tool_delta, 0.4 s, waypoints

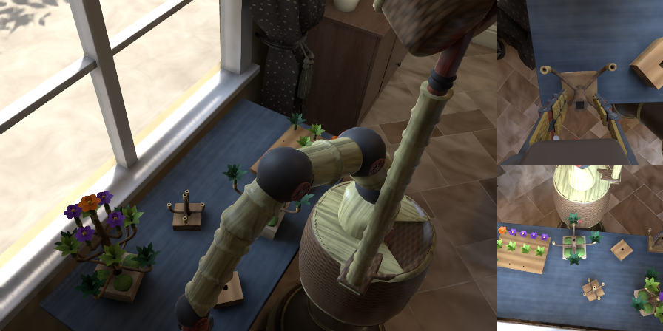R -103 1282 433, 1 100 0, 52 -1 86, 56. Base. Camera 1390, 2 75 66, 100 -3 0

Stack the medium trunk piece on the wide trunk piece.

R500500499500500500460
